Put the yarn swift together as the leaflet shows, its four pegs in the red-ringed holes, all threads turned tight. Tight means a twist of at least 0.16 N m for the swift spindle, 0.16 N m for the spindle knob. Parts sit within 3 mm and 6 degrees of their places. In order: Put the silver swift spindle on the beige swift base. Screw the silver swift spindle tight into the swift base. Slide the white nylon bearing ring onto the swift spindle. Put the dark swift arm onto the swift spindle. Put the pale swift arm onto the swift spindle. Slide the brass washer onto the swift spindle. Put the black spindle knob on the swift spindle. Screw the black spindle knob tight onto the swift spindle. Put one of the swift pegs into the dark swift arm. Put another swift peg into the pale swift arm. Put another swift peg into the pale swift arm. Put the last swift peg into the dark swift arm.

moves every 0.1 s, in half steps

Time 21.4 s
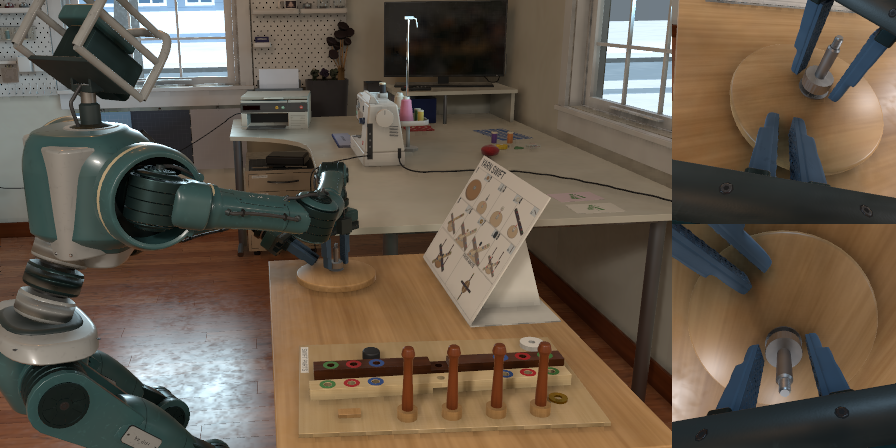C517 R496650655501600500577499564041e486597581 L485651669582552474470500405012e366638684

R500500500498390502500
R502500500498392500500
R502500500500392500500
R500500502498390502500
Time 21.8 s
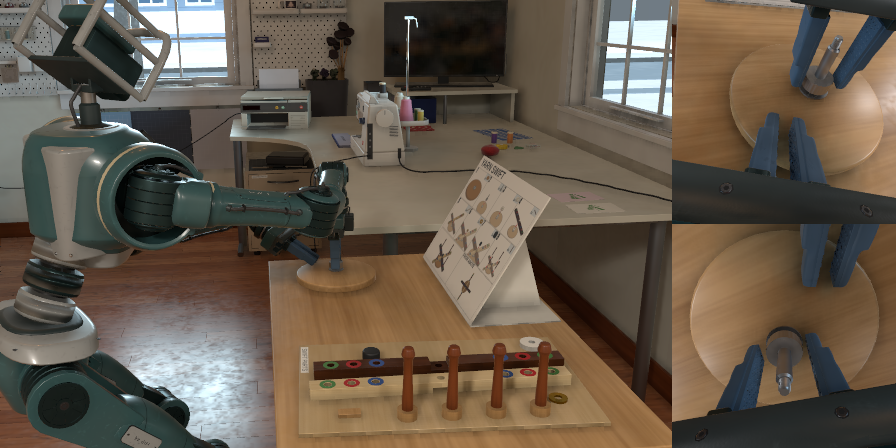C517 R496649655501600500506500600041e487595581 L485651669582552474470500405012e366638684

R502500500498390502500e500498504
R500500500498390500500
R500502500498390500500
R500500502498396500500
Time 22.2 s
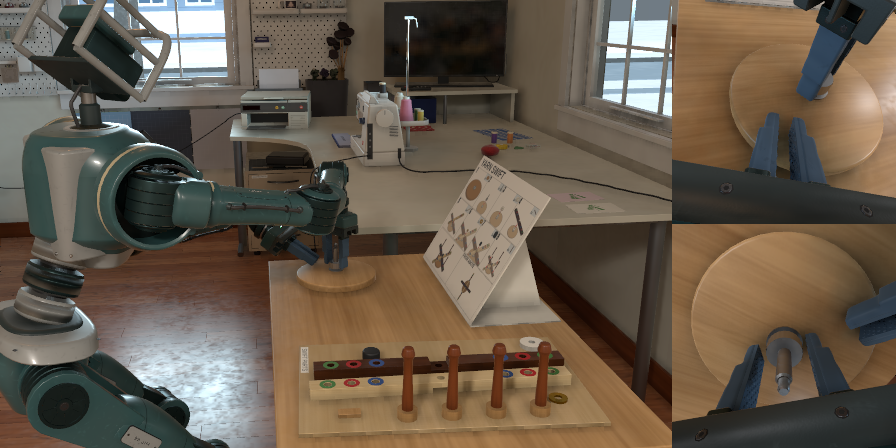C517 R496649655501600500424501565041e487593581 L485651669582552474470500405012e366638684

R500500500500436500500
R500500500500476500500
hold
R502502500500500500460
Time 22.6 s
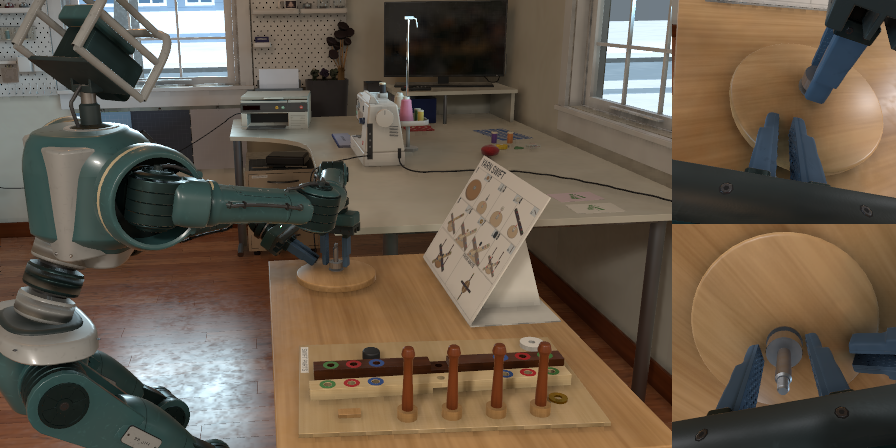C517 R496649655501600500409501541041e488593581 L485651669582552474470500405012e366638684

R502502500500502500500
hold
hold
hold
hold
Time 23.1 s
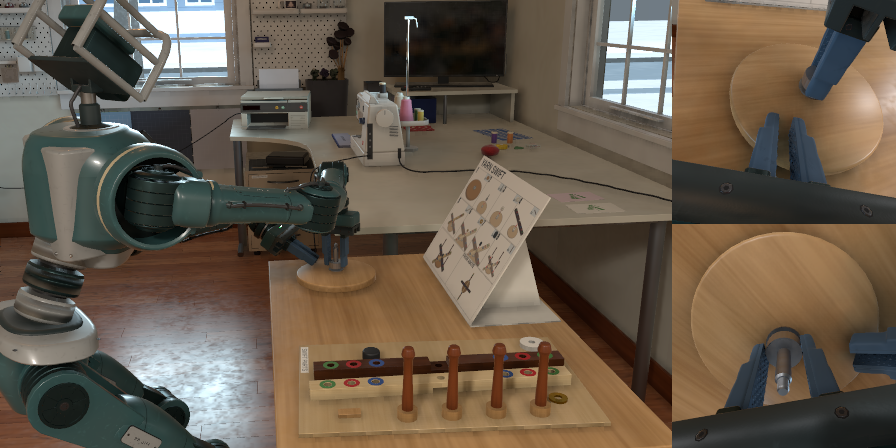C517 R496649655500600500409500541032e488593581 L485651669582552474470500405012e366638684

R502500500500544500500
R502500500502590500500
R502500500502608500500
R502500500502610500500
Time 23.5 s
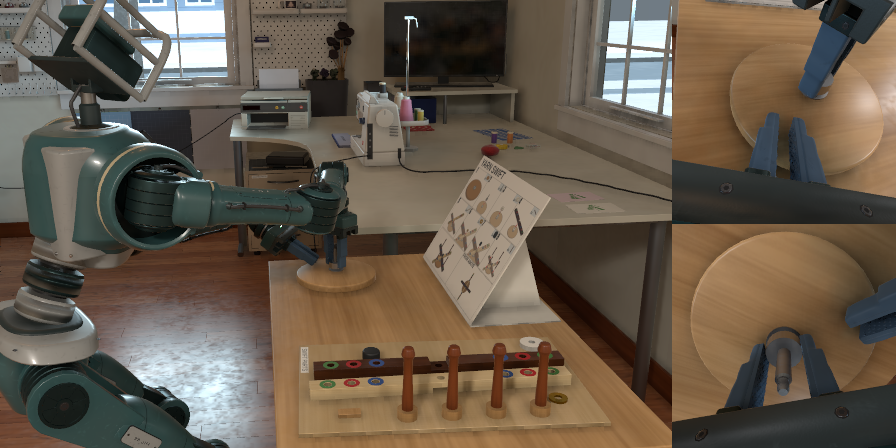C517 R496649655500600500441500581032e487594581 L485651669582552474470500405012e366638684

R502500500502610500500
R502500500502610500500
R502500500502610500500e496516500
R502500500502612498500
